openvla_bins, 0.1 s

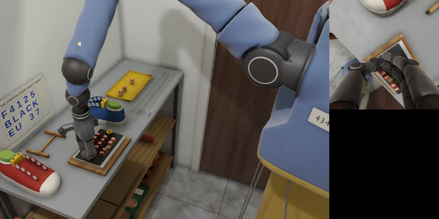R -281 163 1074, -3 80 60, -48 -54 69, 0, tips 0 -8 176, 15 4 177, -15 4 176. Base. Camera 1670, 2 -80 -60

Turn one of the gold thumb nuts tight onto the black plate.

127 128 128 127 157 152 0 128 128 128 128 128 128 128 128 128 128 128 128
